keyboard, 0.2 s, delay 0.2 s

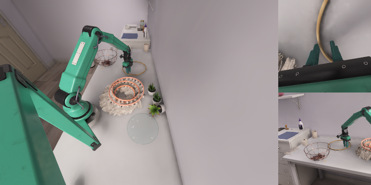R -107 557 793, 0 100 0, 47 0 89, 30. Camera 585, 0 74 67, 100 0 0

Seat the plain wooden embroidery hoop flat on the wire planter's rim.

-
